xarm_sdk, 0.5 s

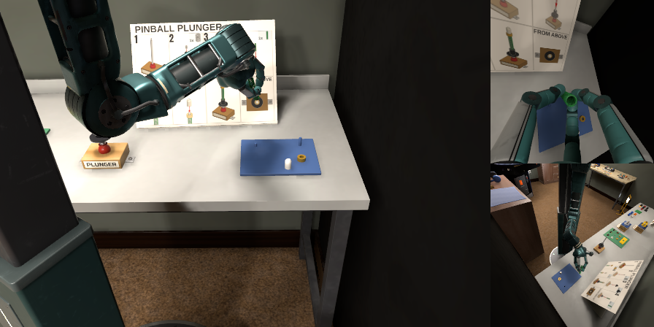R 501 -12 183, 75 -5 -66, 1 -100 8, 8, tips 0 -22 156, 6 3 154, -7 4 154. Base. Camera -256 -487 585, 67 46 -58, 55 -84 -2
arm.set_servo_cartesian([500.7, -12.0, 183.0, 173.2, -48.1, 5.6])
arm.set_gripper_position(46)
arm.move_thumb(0.0, -22.5, 156.4)
arm.move_index(5.9, 3.4, 153.6)
arm.move_middle(-6.7, 3.9, 153.9)
base.move(0.0, 0.0, 0.0)

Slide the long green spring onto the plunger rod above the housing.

arm.set_servo_cartesian([449.1, 84.6, 217.6, 166.1, -51.9, 30.4])
arm.set_gripper_position(3)
arm.move_thumb(0.0, -18.3, 154.4)
arm.move_index(-0.7, -0.3, 150.2)
arm.move_middle(0.8, -0.4, 149.8)
base.move(-0.2, 0.0, 0.0)
